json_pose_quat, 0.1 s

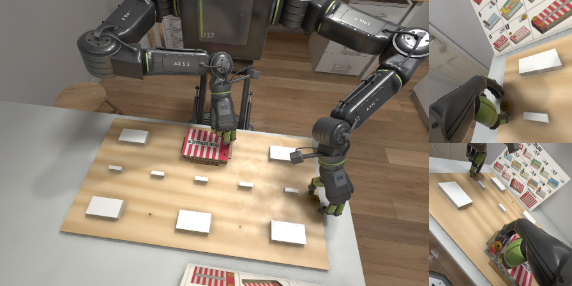R 370 54 56, -1 0 -100, 96 29 -1, 17, tips 10 30 124, 24 63 125, 5 62 124, -10 43 56, -22 42 51. L 540 340 28, 0 -1 -100, -86 -50 0, 40, tips 15 -19 124, 24 -74 125, 6 -74 125, -10 -40 66, -22 -39 60. Base. Camera 777 59 636, -54 -6 -84, -14 99 2
{"right": {"position": [0.370, 0.054, 0.056], "rotation": [0.005, -0.597, -0.802, 0.003], "gripper": 0.017, "thumb": [0.010, 0.030, 0.124], "index": [0.024, 0.063, 0.125], "middle": [0.005, 0.062, 0.124], "ring": [-0.010, 0.043, 0.056], "little": [-0.022, 0.042, 0.051]}, "left": {"position": [0.540, 0.340, 0.028], "rotation": [0.003, 0.867, -0.499, 0.001], "gripper": 0.040, "thumb": [0.015, -0.019, 0.124], "index": [0.024, -0.074, 0.125], "middle": [0.006, -0.074, 0.125], "ring": [-0.010, -0.040, 0.066], "little": [-0.022, -0.039, 0.060]}, "base": [0.000, 0.000, 0.000]}

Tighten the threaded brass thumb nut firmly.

{"right": {"position": [0.370, 0.055, 0.058], "rotation": [0.005, -0.598, -0.801, 0.005], "gripper": 0.027, "thumb": [0.012, 0.023, 0.124], "index": [0.024, 0.071, 0.125], "middle": [0.005, 0.070, 0.124], "ring": [-0.010, 0.042, 0.057], "little": [-0.021, 0.042, 0.051]}, "left": {"index": [0.024, -0.075, 0.125], "little": [-0.021, -0.039, 0.060]}}
